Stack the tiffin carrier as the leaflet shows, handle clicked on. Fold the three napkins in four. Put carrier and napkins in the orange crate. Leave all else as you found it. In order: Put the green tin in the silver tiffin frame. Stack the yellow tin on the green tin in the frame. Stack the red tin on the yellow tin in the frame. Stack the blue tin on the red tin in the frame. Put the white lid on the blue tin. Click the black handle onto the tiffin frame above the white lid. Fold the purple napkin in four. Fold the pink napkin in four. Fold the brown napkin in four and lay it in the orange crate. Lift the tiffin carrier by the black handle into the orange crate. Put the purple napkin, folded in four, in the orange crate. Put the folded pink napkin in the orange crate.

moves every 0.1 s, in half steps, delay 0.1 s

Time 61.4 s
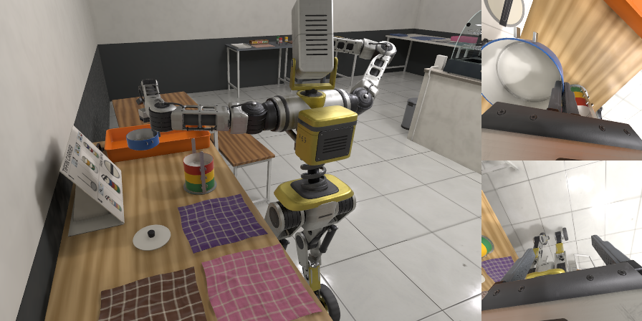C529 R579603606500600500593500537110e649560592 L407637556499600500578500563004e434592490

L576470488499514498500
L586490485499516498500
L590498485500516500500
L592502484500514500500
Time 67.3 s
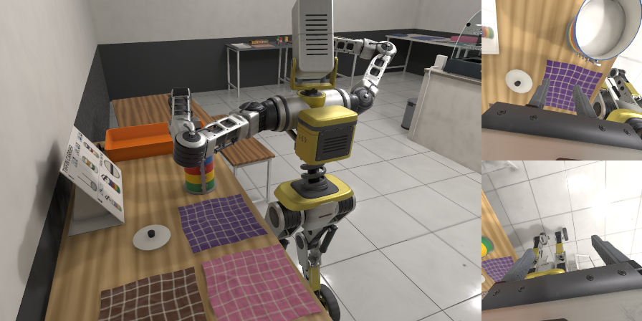C529 R580603606500600500593500537110e649560592 L446636505500600500593500537045e463596438

L457540426500506500504e564490463
L458544427500506500500e553506472
L459546429500506500500e542512480
L459546429499506503500
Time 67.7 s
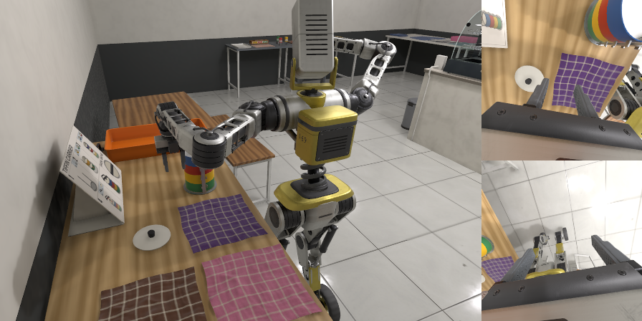C529 R580603606500600500593500537110e649560592 L437644489501600500594499534049e477593430

L459544429499506503503
L459544429498506501500
L459544429500506500500
Re502500499 L459546429500506500500e510516497
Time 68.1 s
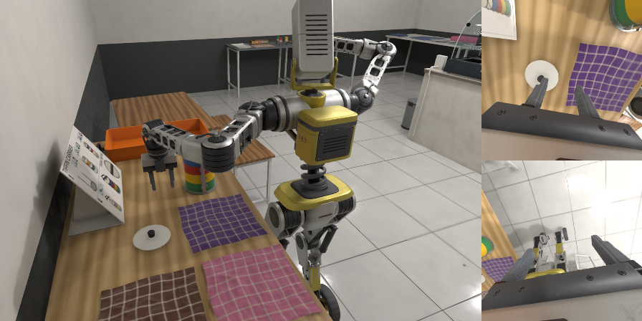C529 R580603606500600500593500537110e649560592 L428654474500600500596500529052e483595428

Re502500499 L460548431498506501503e504520500
L466560441
L473570453500504500500
L483570471
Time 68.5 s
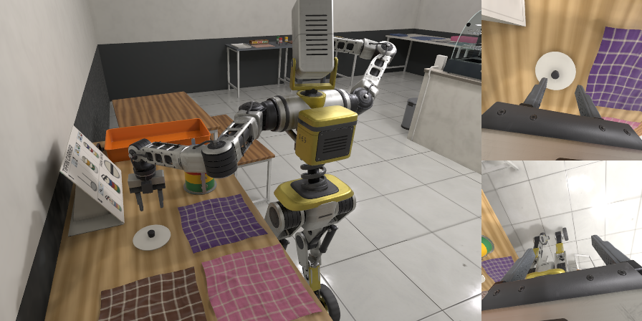C529 R580603606500600500593500537110e649560592 L421664461500600500597500526055e484598427

L490562483
L495548491e490496503
L497534495e484476505
L500518496
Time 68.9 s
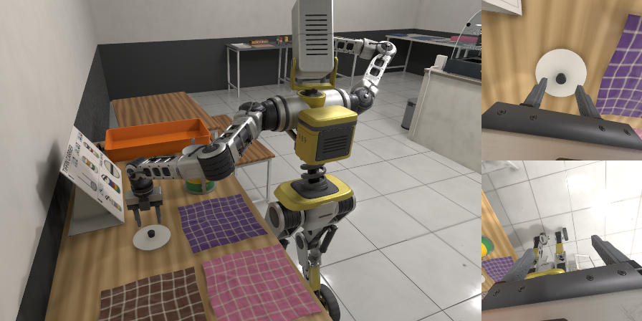C529 R580603606500600500593500537110e649560592 L419678456500600500597500525055e482601428

hold
hold
hold
L500518500498500501494e489490504
L500538500498498501489e481486507
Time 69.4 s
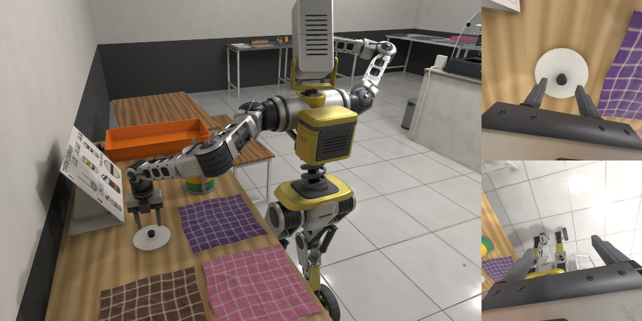C529 R580603606500600500593500537110e649560592 L419679456500600500597500525055e480599429

L500546500
L500542500
L500526500501500502500
hold
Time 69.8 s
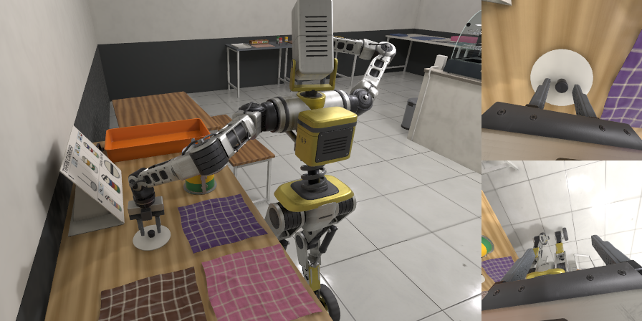C529 R580603606500600500593500537110e649560592 L419687456500600500597500526044e477599430

hold
L500500500
L500500500500500500460
L500500500500500500460
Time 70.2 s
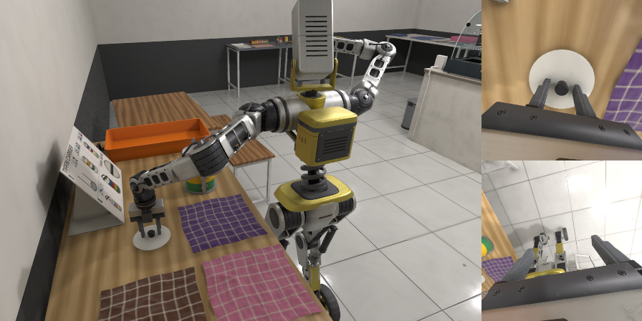C529 R580603606500600500593500537110e649560592 L419689456499600500597501526044e477599430

L500500500500500500476
hold
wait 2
L501486502
L502472503
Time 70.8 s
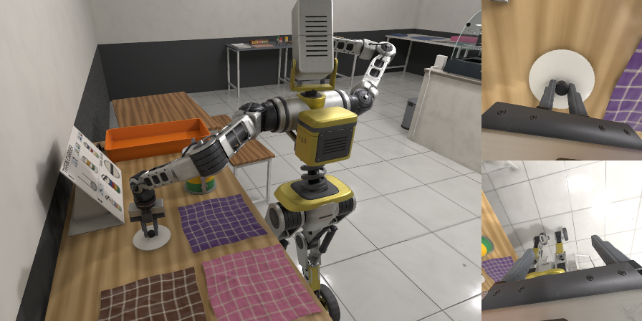C529 R580603606500600500593500537110e649560592 L419689456499600500597501526024e477599430

L503454505
L507438508
L507422512
L509412516e519472493
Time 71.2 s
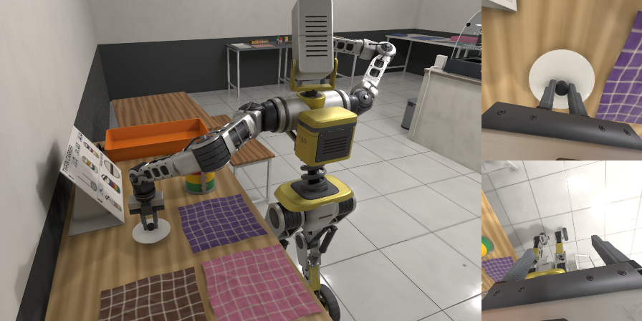C529 R580603606500600500593500537110e649560592 L419680457499600500597501526024e479594429

L512410525
L519414537
L526424552500498500500
L527432563500496500500
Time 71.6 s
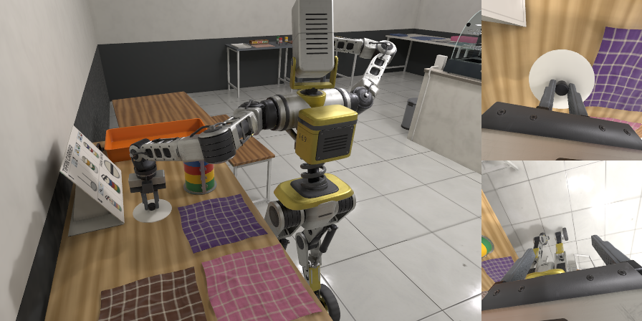C529 R580603606500600500593500537110e649559592 L422661462499600500597501526024e483587428

L529442571502496499500
L531446574501496497500e484488509
L534448575501496497500e482492508
L534448575500496500500
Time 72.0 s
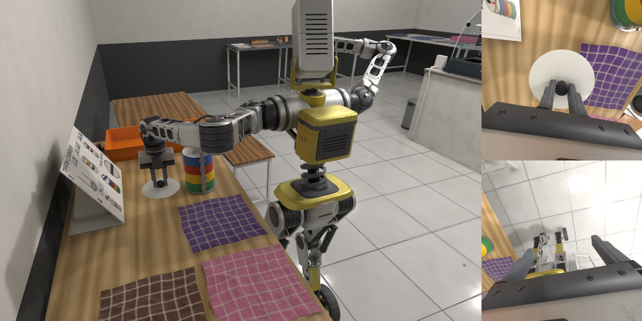C529 R580603606500600500593500537110e649560592 L428649475499600500596501528024e482583429

L533448573500496500500
L532448576502496499500
L532452579502496499500
L533460580502496499500
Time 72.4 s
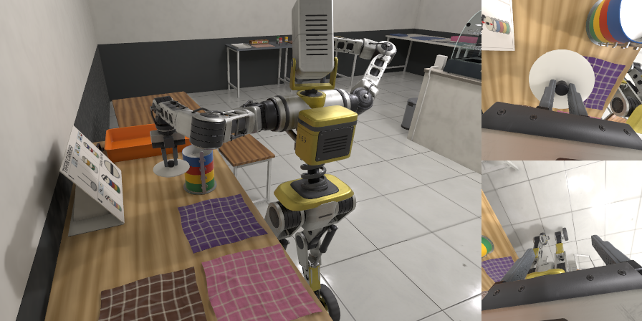C529 R580603606500600500593500537110e649560592 L436637493499600500595501532024e476580433

L533472585500496500500
L532482590500496500500e424506553
L530494591e419518563
L528502592502496499500
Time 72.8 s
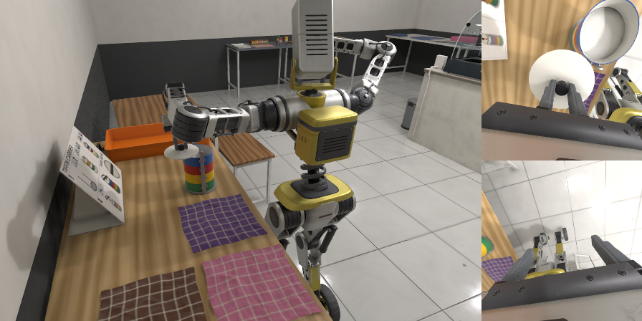C529 R580603606500600500593500537110e649560592 L442631508499600500594501534024e462579442

L528506592
L527506591
L525510578500498500500
L518516563500496500500
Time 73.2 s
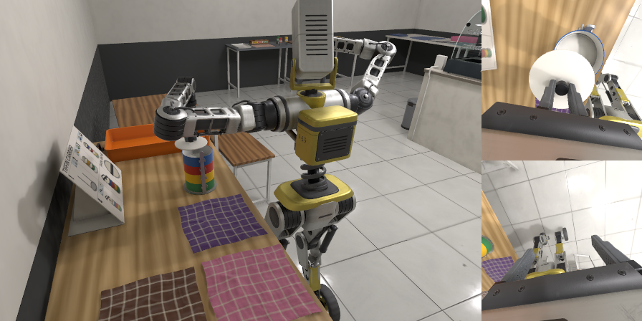C529 R580603606500600500593500537110e649560592 L448631530500600500593500536024e445586459

L511520542
L505522525
L502514511
hold
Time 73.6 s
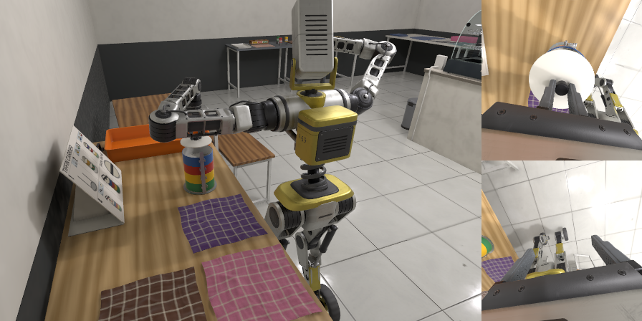C529 R580603606500600500593500537110e649560592 L451635540500600500593500538024e438592470

L500500500
hold
hold
L500504500
L502510499
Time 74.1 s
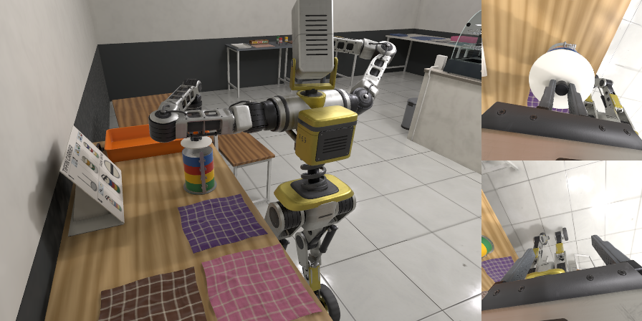C529 R580603606500600500593500537110e649560592 L451636541500600500593500538024e438592471

L501516497
L501522497
L500524500
L500524500
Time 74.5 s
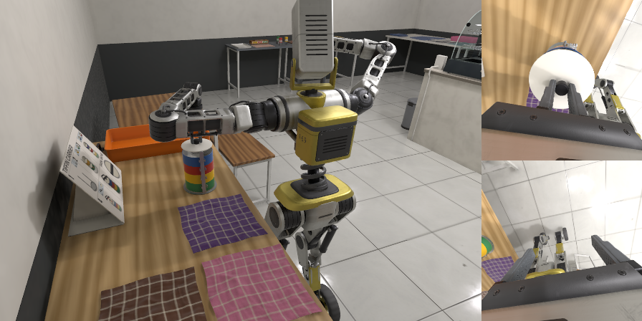C529 R580603606500600500593500537110e649560592 L451640540500600500593500538024e439592470

L500524500
L500522500
L500518500
L500512500
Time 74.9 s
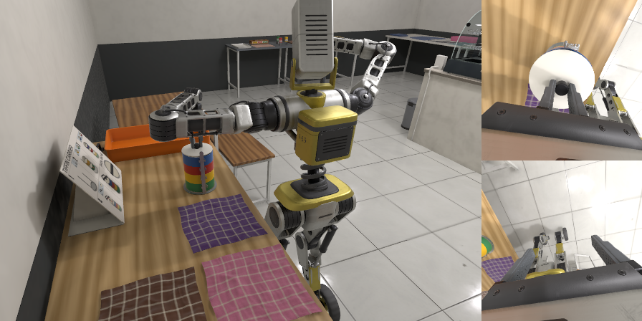C529 R580603606500600500593500537110e649560592 L451645541500600500593500538024e439592470

L500506500
hold
hold
L500504500499500498516
hold
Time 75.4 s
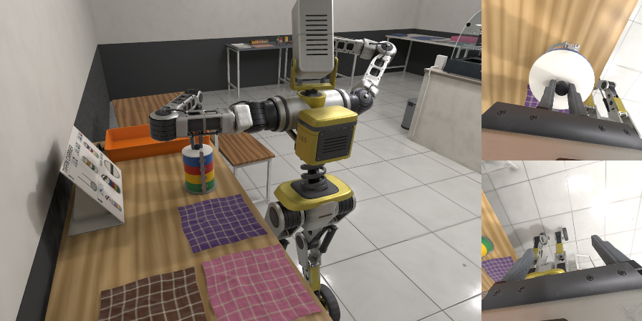C529 R580603606500600500593500537110e649560592 L451646541499600500593500538024e439592470

hold
hold
L502500499
hold
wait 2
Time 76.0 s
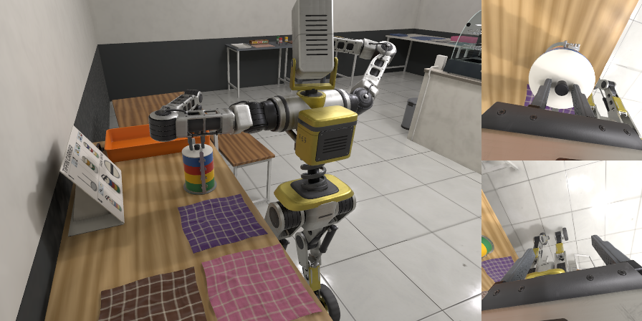C529 R580603606500600500593500537110e649560592 L451646541500600500593500538040e439592470

L500466500500500500497
L500434500
L500418500
L500424500
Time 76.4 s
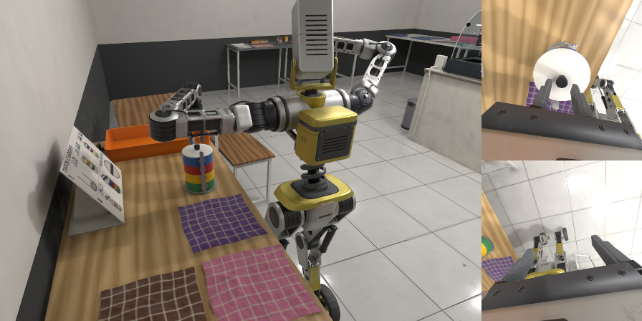C529 R580603606500600500593500537110e649560592 L451637540500600500593500538037e439592470

L500452500
L500484500
L500498500500500500500
hold
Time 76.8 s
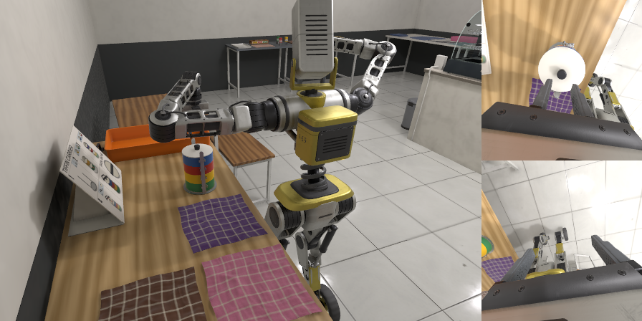C529 R580603606500600500593500537110e649560592 L451629541500600500593500537037e438593472

hold
B504500500
B512500500
L498502501 B521500500
B530500500
B538500500
